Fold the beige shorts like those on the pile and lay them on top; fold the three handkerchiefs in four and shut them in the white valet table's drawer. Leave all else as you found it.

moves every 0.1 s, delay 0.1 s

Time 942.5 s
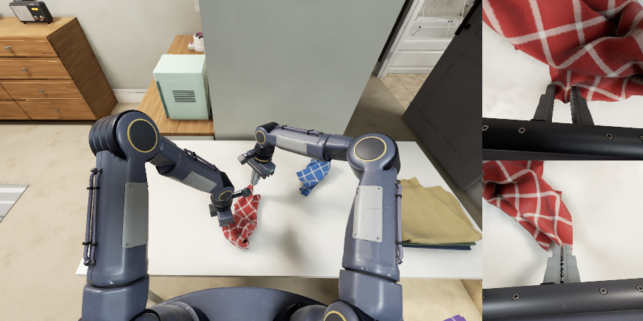C548 R512677376483598487439500579002e572591330 L484695344500600500526500403021e447570324 E500549

L500502499500500500496
hold
hold
hold
L499502499500500500496
hold
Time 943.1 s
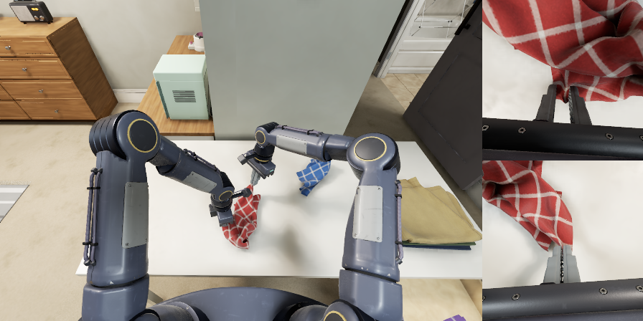C548 R512677376483598487439500579002e572591330 L484695344500600500526500403013e447570324 E500549

hold
hold
L500502499500500500493
L500502499500500500493
L499502499500500500495
hold
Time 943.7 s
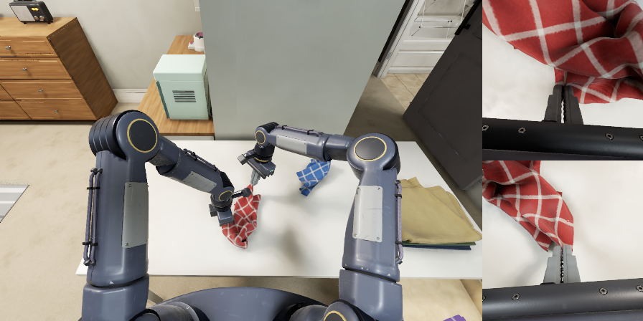C548 R512677376483598487439500579002e572591330 L484695344500600500526500403002e447570324 E500549

hold
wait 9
R503495500500502500500 L496491500501499499500
R507492500500504500500 L493480502501498497500
R508489500500505500500 L493473504501497496500
R508489500500504500500 L492473504501497496500
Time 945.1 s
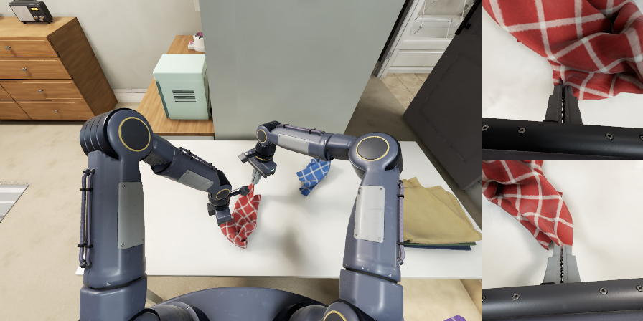C549 R513676376483598488442500581002e573590329 L483691345502600501527500404002e443567322 E500549

R508488501501505500500 L491473505503497497500
R509488501503505500500 L490474506503497498500
R508488501503505500500 L490474507504497498500
R509487501503506501500 L488475508504497499500
R508486501503506501500 L488475510504497499500
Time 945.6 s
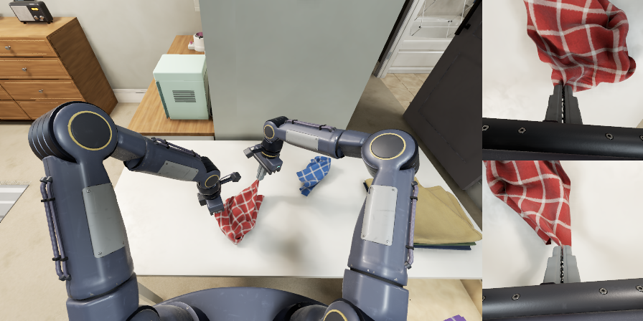C548 R518670377482598492449497586002e577585326 L478677348507600506532503405002e434558314 E500549

R508486501504505501500 L489475510504497499500
R507485502504505500500 L490475511504497499500
R507485501503506500500 L491476511504497499500
R506484502503506501500 L492476513504498500500
R505483502503506501500 L493477513503500500500
